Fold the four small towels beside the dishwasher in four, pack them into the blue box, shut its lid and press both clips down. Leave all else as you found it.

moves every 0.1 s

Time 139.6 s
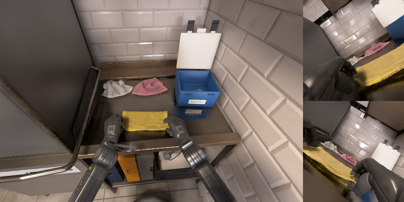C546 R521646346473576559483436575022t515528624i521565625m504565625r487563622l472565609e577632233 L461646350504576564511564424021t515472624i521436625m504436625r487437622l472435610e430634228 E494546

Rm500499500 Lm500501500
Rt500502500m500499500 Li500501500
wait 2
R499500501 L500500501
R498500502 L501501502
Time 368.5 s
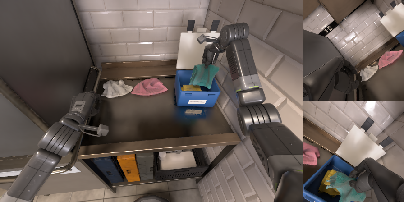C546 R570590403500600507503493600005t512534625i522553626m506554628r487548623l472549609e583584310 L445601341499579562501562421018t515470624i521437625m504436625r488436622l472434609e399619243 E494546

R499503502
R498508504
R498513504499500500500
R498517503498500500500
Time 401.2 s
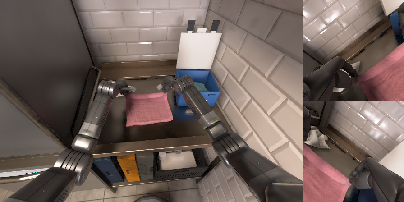C546 R520632399487596524478474594000t514541625i522551626m502549625r487547622l473549610e569609297 L462633393507596526498526403000t516459625i523446627m508449627r488453622l472451610e439612284 E494546

R502501489498501499500 L502501488498499500500e494503496
R503503485497501499500 L503502483497499501500e488504495
R503504482497500499500 L503503480497499501500e486504494
R503504480496500498500 L504503480496499501500e486503494
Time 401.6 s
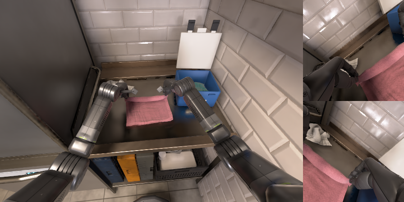C546 R522634393489597520479478595000t514541625i522551626m502549625r487547622l473549610e571612294 L464634387506597522500522402000t516459625i523446627m508449627r488453622l472451610e435614281 E494546

R503504480496501498500 L504502480496499501500e485501495
R504503480496500499500 L504503479496499500500e485500495
R504502479496500499500 L504502479496499500500e484499495
R504501479497500499500 L504501479496499500500e485499496
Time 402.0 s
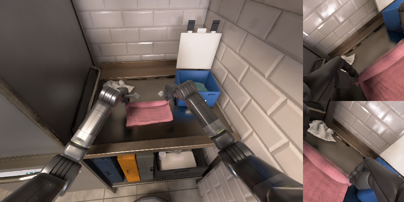C546 R523636384491599514479484596000t514541625i522551626m502549625r487547622l473549610e574614290 L465636378505598517501517401000t516459625i523446627m508449627r488453622l472451610e428615279 E494546

R503501479497500499500 L504500478496500500500e490502495
R503499479496500499500 L504500479496500500500e496504493
R503500479496500499500 L503500479496499500500e498505493
R503500480496499499500 L503500479496500500500
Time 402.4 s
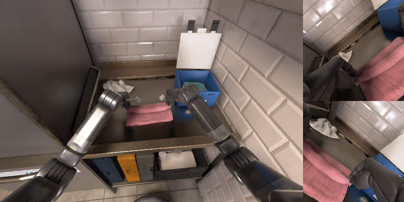C546 R525636375492599510479489597000t514542625i522551626m502549625r487547622l473549610e578616286 L467636369505599511502511401000t516459625i523446627m508449627r488453622l472451610e425616276 E494546

R503501479496499499500 L504501479496500500500
R503501480496500499500 L503501479496500500500
R503502480496500499500 L503502479496500500500
R502501480496500499500 L503501480496500500500
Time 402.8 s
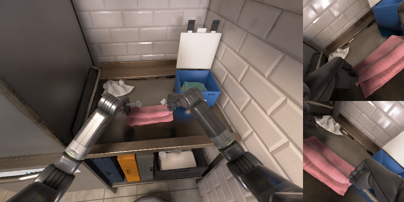C546 R527637366494600504478495597000t514542625i522551626m502550625r487547622l473549610e580618283 L469637360505600505502505400000t516459625i523446627m508449627r488453622l472451610e424619272 E494546

R502502481496500499500 L502502480496500500500
R502501485497500499500 L501501484497500500500
R501500490 L501501489497500500500
R500500495499499500500
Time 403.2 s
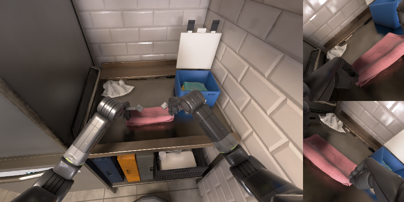C546 R527638360495600500478499598000t514542625i522551626m502550625r487547622l473549610e582619280 L470638353505600501502500400000t516459625i523446627m508449627r488453622l472451610e424620270 E494546

R500499498
L500499499
hold
hold
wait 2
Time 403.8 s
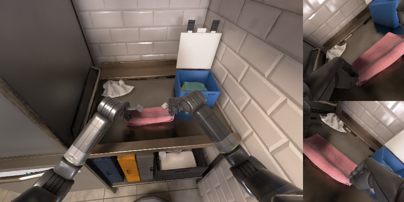C546 R528638359495600499477500597000t514542625i522551626m502550625r487547622l473549610e582619280 L470638353505600500502500400000t516459625i523446627m508449627r488453622l472451610e424620270 E494546

R499499500
hold
hold
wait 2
R500501500 L500501500
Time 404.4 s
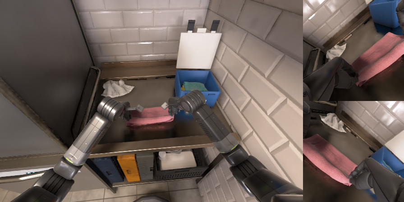C546 R527638360495600499477500597000t514542625i522551626m502550625r487547622l473549610e582619280 L470638353505600500502500400000t516459625i523446627m508449627r488453622l472451610e424620270 E494546

R499504501 L499504502
R499507502 L499507503
R500508503 L499508504
R500509504 L499509504
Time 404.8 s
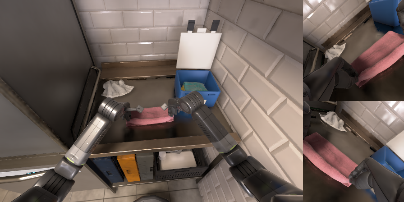C546 R527641361495600499477500597000t514542625i522551626m502550625r487547622l473549610e582619280 L470641354505600500502500400000t516459625i523446627m508449627r488453622l472451610e424620270 E494546

R499509503 L500509504
R499509502 L500509503
R500509502 L499509502
R500507501 L499507501
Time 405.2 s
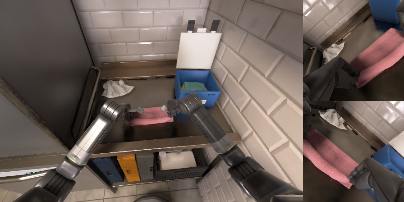C546 R527646363495600499477500597000t514542625i522551626m502550625r487547622l473549610e581620279 L469646356505600500502500400000t516459625i523446627m508449627r488453622l472451610e425621269 E494546

R500504500 L499504501
R500502500 L500502500
hold
hold
R500499499 L499500499t504463480i496523489
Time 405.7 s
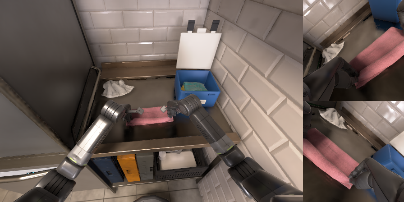C546 R527647363495600499477500597000t514542625i522551626m502549625r487547622l473549610e581620280 L469647357505600500502500400000t516459625i523446627m508449627r488453622l472451610e425621269 E494546

R500498499t504526487i498486493m503494496r500504500l499504500 L499499499t502473487i497516493m497508495r500496500l500497500
R500498499t502506496i499501498m502505499r500511501l499509500 L500498499t500493496i498502498m497497498r500488500l499492500
R500498500t501490500i499511500m502511500r500514501l499514500 L500497499t499508499i499492499m498489499r500484500l499485501
Rt500487500i498515501m501513500r501509500l500511500 Lt499512500i498489499m499488500r500488500l500489500
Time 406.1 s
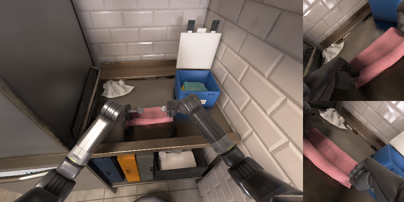C546 R527646363495600499477500597000t514541623i522556626m503555625r487556623l472557609e581620280 L469646357505600500502500400000t515459624i522444626m505446625r487444622l471443610e425621269 E494546

R499498499t501485501i498510499m501511500r500507499 Lt500513501i498490499m499488500r500493500
Rt500492500i499504499m500505500r500504499l501505500 Lt500507501i499495500l501496499
Rt500498500i500499499m500501500 Lt500501500i500499500
Rt500502500m500499500l500502500 Li500502500m500499500
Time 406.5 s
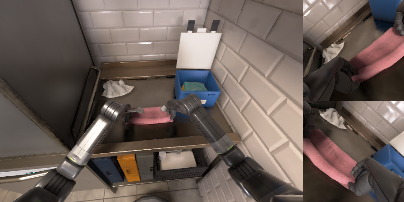C546 R527646363495600499477500597021t515528624i520565625m504565625r487563622l473565609e581620280 L469646356505600500502500400021t515471625i521435625m504435625r487437622l472435609e425621269 E494546

Rm500499500 Lm500501500
Li500501500m500502500
hold
R500497499 L499498499
R501491499 L497491499
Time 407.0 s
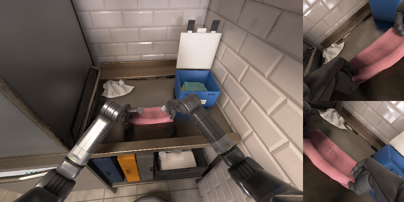C546 R527646363495600499477500597019t515530624i521564625m504564625r487564622l472566609e581620280 L469646356505600500502500400018t515470624i521437625m504437625r487437622l472434609e425621269 E494546

R502485500 L494483498501500500500
R500480500500499500500 L492476496503500500500
R496479500500498499500 L490472495505500501500
R492480500500496499500 L488470493507500503500
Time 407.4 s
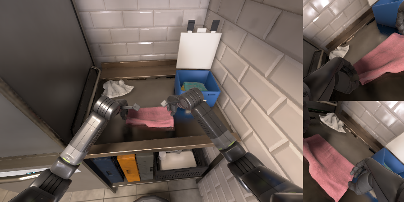C546 R526637363495600499475500597019t515530624i521564625m504564625r487564622l472566609e581618283 L465635355503600506502506400018t515470624i521437625m504437625r487437622l472434609e422620269 E494546

R488483500500495499500 L488471492509500503500
R485487500500494499500 L488474491509500502500e484498493
R482489499500493499500 L488476491509500502500
R480491499500490499500 L489480491509500502500
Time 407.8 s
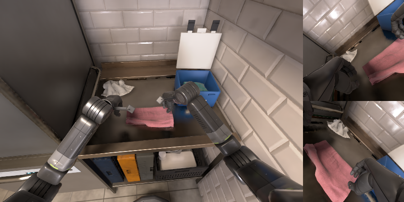C546 R520632364497600498465501594019t515530624i521564625m504564625r487564622l472566609e578616287 L460624352500598520501520402018t515470624i521437625m504437625r487437622l472434609e416619267 E494546

R478494500500487499500 L489482491510500501500
R477495500500485499500 L488483490510500500500
R476495499500485498500 L489485490509500500500
R476495499500485498500 L489485490509500500500
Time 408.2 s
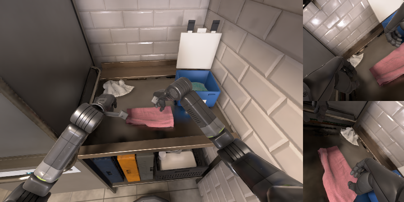C546 R509630364500600498445502584019t515530624i521564625m504564625r487564622l472566609e574613293 L455617349499594534501534406018t515470624i521437625m504437625r487437622l472434609e410620260 E494546

R476496499500485499500 L489485490509500500500
R477497500500486499500 L490486491509500500500
R477498499500486499500 L490486491509500500500
R478498499499485499500 L492487492508500500500
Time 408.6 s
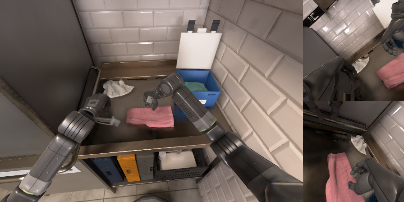C546 R499630364503600497428504570019t515530624i521564625m504564625r487564622l472566609e568609298 L451611346499589546501546411018t515470624i521437625m504437625r487437622l472434609e405620253 E494546

R479500499499485499500 L493488493506500500500
R480502499499486498500 L494489494505500500500
R481503499499486498500 L496490495504500500500
R481503499499486499500 L496490495504500500500
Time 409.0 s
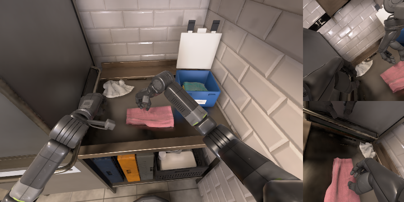C546 R490631364506600496415507552019t515530624i521564625m504564625r487564622l472566609e561605302 L448607344499585553501553415018t515470624i521437625m504437625r487437622l472434609e402619249 E494546

R481503499500486499500 L496489495504500500500
R481503498500485498500 L496490494504500501500
R482503498499485498500 L496490494505500501500e493497494
R482502499499486498500 L496490495505500500500e493496493
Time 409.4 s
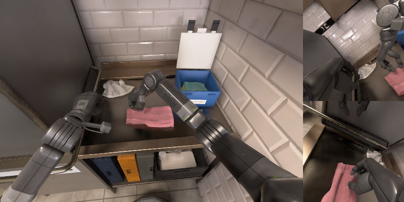C546 R482633364510599497406511531019t515530624i521564625m504564625r487564622l472566609e554601306 L446602342499581558501558419018t515470624i521437625m504437625r487437622l472434609e400618246 E494546

R482503499499486499500 L496490495504500500500
R486502499499489499500 L497492496503500500500
R492501499500494499500 L499495497502500500500
R497499499500497500500
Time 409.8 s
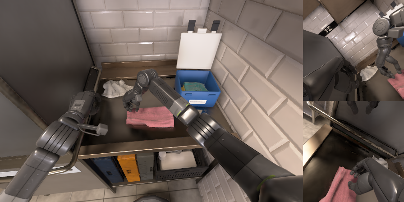C546 R477634363512599498402513518019t515530624i521564625m504564625r487564622l472566609e547597308 L445600341499579561501561421018t515470624i521437625m504437625r487437622l472434609e398618244 E494546

L501498499
hold
hold
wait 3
R502500500 L502499499
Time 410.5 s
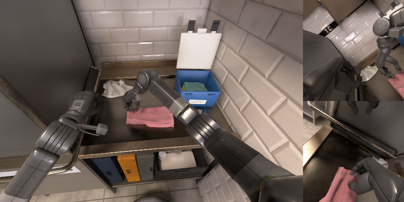C546 R476634363512599497402512517019t515530624i521564625m504564625r487564622l472566609e547596308 L445600341499579561501561421018t515470624i521437625m504437625r487437622l472434609e398618244 E494546

hold
hold
R501498499
hold
Le508506499
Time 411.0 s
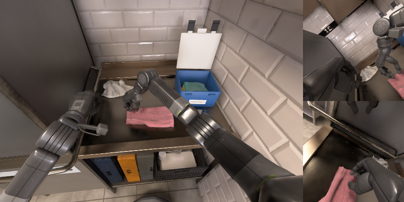C546 R477634364512599497402512517019t515530624i521564625m504564625r487564622l472566609e547596308 L445600341499579561501561421018t515470624i521437625m504437625r487437622l472434609e398618244 E494546

Le521516496
Le532521494
L502498499e536521494
Le538519495
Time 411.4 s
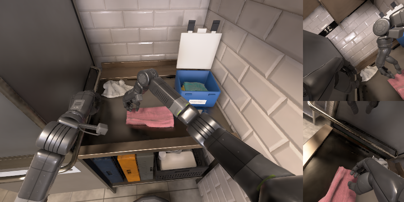C546 R477634364512599497402512517019t515530624i521564625m504564625r487564622l472566609e547596308 L445600341499579561501561421018t515470624i521437625m504437625r487437622l472434609e410625242 E494546

Le540517495
Le541515496
Le542513497
Le536509498
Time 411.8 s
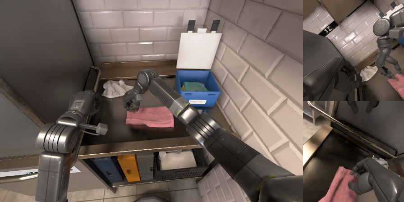C546 R477634364512599497402512517019t515530624i521564625m504564625r487564622l472566609e546596308 L445600341499579561501561421018t515470624i521437625m504437625r487437622l472434609e428632240 E494546

L501499499
hold
hold
R506499498501504500500t500499500m500501500r500501500l500501500 L503501501499500500500
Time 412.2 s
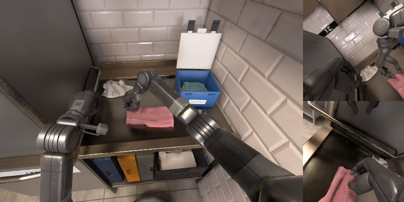C546 R477634364512599497402512518019t515530624i521564625m504564625r487564622l472566609e546596308 L445600342499579561501561421018t515470624i521437625m504437625r487437622l472434609e432633240 E494546

R512498498501508501500 L505504502497500500500e496499506
R518497498501511502500 L508506504496500500500e492497509
R521497497501513502500 L509507505495500500500e493497510
R523497497501515502500 L509508505494500500500e495496511
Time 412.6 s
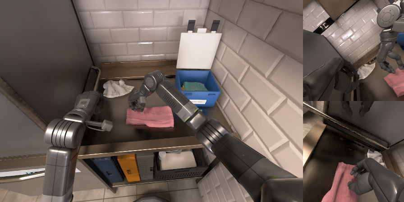C546 R484634363509600497407510536020t515529624i521564625m504565625r487565622l472567609e554601305 L448603344499583555501555417018t515470624i521437625m504437625r487437622l472434609e430632244 E494546

R522497497501515502500 L508509505494500500500e495496512
R521497496501514501500 L508509505494500500500e496496512
R522498496500514501500 L508509505494500500500e496496512
R522497497501515502500 L508508505494500500500e496495512
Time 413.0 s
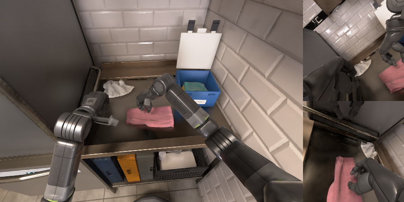C546 R494633362506600497417507555020t515529624i521564625m504565625r487565622l472567609e563607301 L451608346499588547501547412018t515470624i521437625m504437625r487437622l472434609e428630249 E494546

R521497497501515502500 L509508505494500500500e496495512
R522497497501515501500 L509509505494500500500e494495513
R522498496501514501500 L508510505494500500500e497496511
R521499495501514502500 L509511505494500499500e502497510
